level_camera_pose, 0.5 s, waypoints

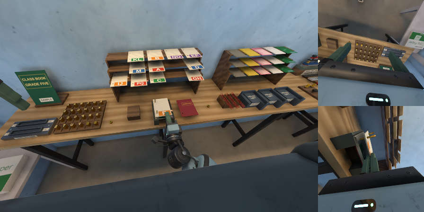R 42 445 325, -17 1 99, 0 -100 1, 1. L -407 201 170, 0 100 0, -99 0 -14, 110. Base. Head -8 49. Camera 1373, 0 76 65, 100 0 0
R510611331483501599500400501001 L398550293500600500401500486110 B500500500 E500500

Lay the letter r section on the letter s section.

R510612331484501599499400501008 B500500499
